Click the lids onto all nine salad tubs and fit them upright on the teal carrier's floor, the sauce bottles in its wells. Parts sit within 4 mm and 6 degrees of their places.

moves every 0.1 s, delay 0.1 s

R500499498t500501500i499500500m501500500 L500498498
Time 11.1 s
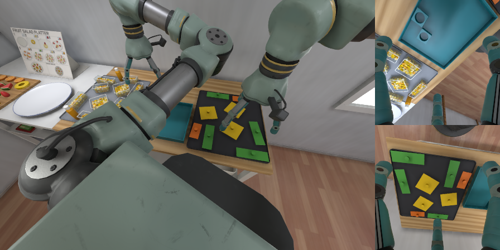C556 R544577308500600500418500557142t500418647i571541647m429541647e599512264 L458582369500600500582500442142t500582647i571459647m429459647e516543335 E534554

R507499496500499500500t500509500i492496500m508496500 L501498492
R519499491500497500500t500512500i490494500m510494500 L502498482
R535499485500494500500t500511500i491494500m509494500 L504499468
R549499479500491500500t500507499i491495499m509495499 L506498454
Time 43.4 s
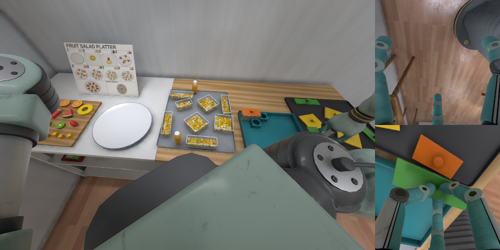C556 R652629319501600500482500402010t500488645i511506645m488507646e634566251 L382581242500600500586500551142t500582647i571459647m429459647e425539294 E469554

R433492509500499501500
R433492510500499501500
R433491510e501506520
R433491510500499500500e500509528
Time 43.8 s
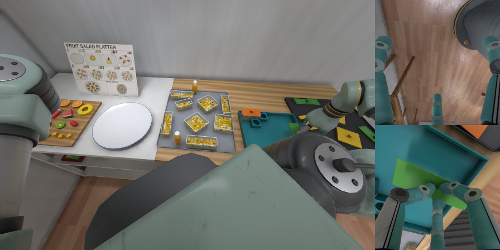C556 R629626323501600500483500401010t500488645i511506645m488507646e634567253 L382581242500600500586500551142t500582647i571459647m429459647e425539294 E469554

R433491509500499500500
R432491510
R433491509500499501500
R432491509e494501553
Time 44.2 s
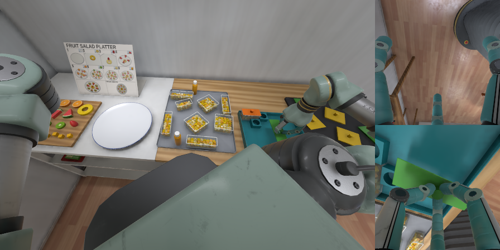C556 R602623327501600500484500401010t500488645i511506645m488507646e634569267 L382581242500600500586500551142t500582647i571459647m429459647e425539294 E469554

R433491509500499501500e491501557
R433491509e486497564
R433491510500499500500e482489569
R433491510
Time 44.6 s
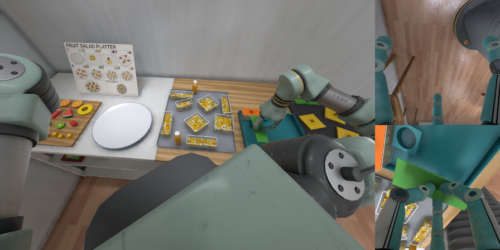C556 R579621331501600499485499401010t500488645i511506645m488507646e630568289 L382581242500600500586500551142t500582647i571459647m429459647e425539294 E469554

R433491510500499501500
R433491509500499501500
R433491509
R432491509500499501500e446458568
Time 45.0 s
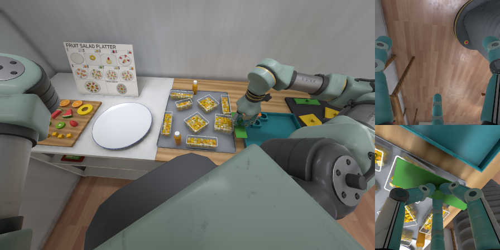C556 R556618336502600499486500401010t500488645i511506645m488507646e618554315 L383581242500600500586500551142t500582647i571459647m429459647e425539293 E469554

R432491509e439468562
R431492509e437476555
R431492509500499501500e434479549
R431492509500499501500e433481542
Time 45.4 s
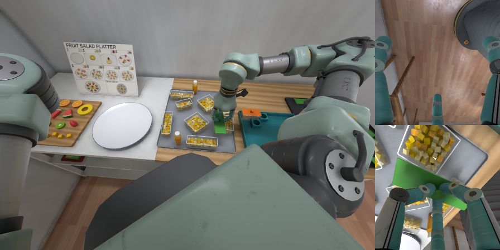C556 R532616340502600499487500401010t500488645i511506645m488507646e597543335 L383581242500600500586500551142t500582647i571459647m429459647e426539293 E469554

R432491509
R432492509500499501500
R432494509
R432496509500499501500
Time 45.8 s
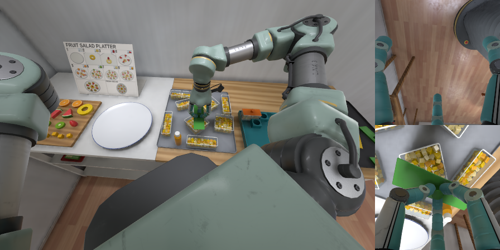C556 R512613343502600499488499401010t500488645i511506645m488507646e579539345 L383581242500600500586500551142t500582647i571459647m429459647e426538293 E469554

R433497509
R438501509500499501500i477488484
R446506507
R457516505
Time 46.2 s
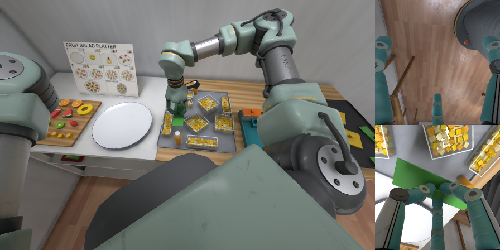C556 R486613348502600499489499401010t500488645i511506645m488507646e552539351 L383581242500600500586500551142t500582647i571459647m429459647e426538293 E469554

R468527504
R479532502
R489530501
R495520500
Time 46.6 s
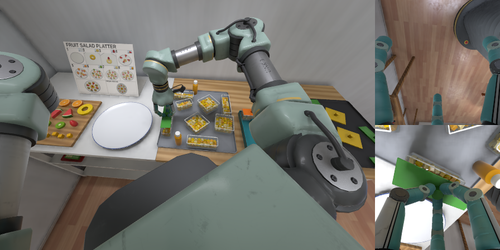C556 R475622349501600499490499401010t500488645i511506645m488507646e542545353 L383581242500600500586500551142t500582647i571459647m429459647e426538293 E469554

hold
hold
hold
hold
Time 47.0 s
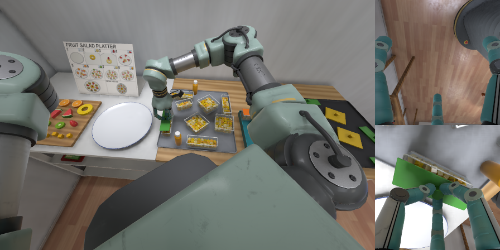C556 R474626350501600499490499401010t500488645i511506645m488507646e541547353 L383581242500600500586500551142t500582647i571459647m429459647e426538293 E469554

hold
hold
R501499499
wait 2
R501503499
R502508499501500501500m524485482
R502512499
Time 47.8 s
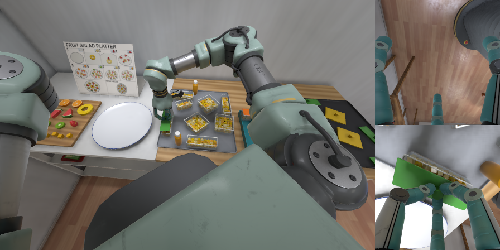C556 R474627350501600499490499401010t500488645i511506645m488507646e541547353 L383581242500600500586500551142t500582647i571459647m429459647e426538293 E469554

R502514499
R501513499
R500512499
R500511499
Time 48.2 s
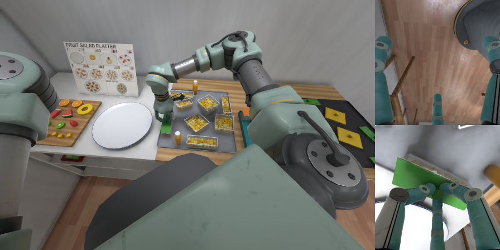C556 R475632350500600500490500401010t500488645i511506645m488507645e542551353 L383581242500600500586500551142t500582647i571459647m429459647e426538293 E469554

R500513499
R500514499i477487483m524486483
R500512499
R501506499
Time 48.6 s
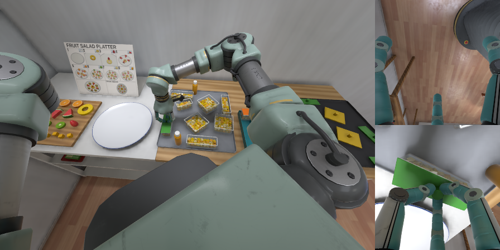C555 R474633351499600500489500401010t500488645i511506645m488507645e541552354 L383581242500600500586500551142t500582647i571459647m429459647e426539294 E469554

R501500499
R501495499
R501490499
R501486499
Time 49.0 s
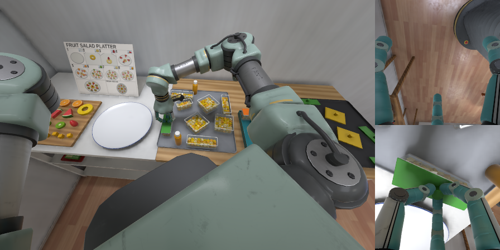C556 R475632350500600500489500401010t500488645i511506645m488507645e542551353 L383581242500600500586500551142t500582647i571459647m429459647e426538293 E469554

R501485498
R500489498
hold
R499496499
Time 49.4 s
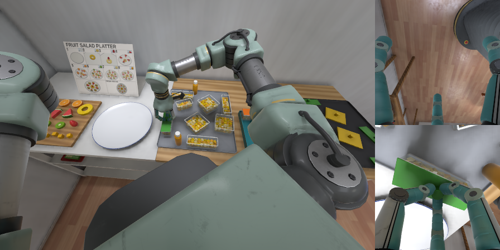C556 R475629350500600500490500401010t500488645i511506645m488507645e542549353 L383581242500600500586500551142t500582647i571459647m429459647e426538293 E469554

hold
hold
hold
R501485498e498488499
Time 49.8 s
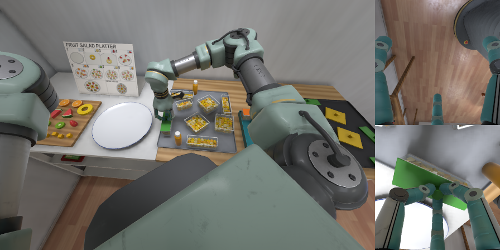C556 R475628350500600500490500401010t500488645i511506645m488507645e542549353 L383581242500600500586500551142t500582647i571459647m429459647e426538293 E469554

R503470498e501479498
R506452498
R512443497
R516445496
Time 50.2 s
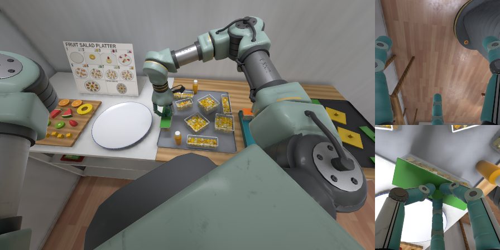C556 R476617349500600500490500401010t500488645i511506645m488507645e544542352 L383581242500600500586500551142t500582647i571459647m429459647e426538293 E469554

R522454495
R534470493
R547483491
R558493489500501500500
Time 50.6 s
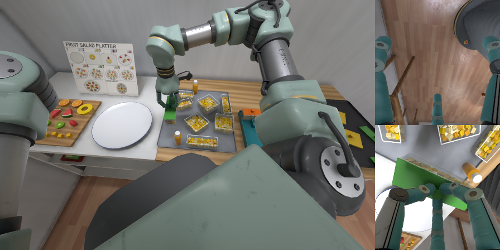C556 R485603348500600500490500401010t500488645i511506645m488507645e553532350 L383580242500600500586500551142t500582647i571459647m429459647e426538293 E469554

R565498488
R567501488
R567503488
R567506487500501499500
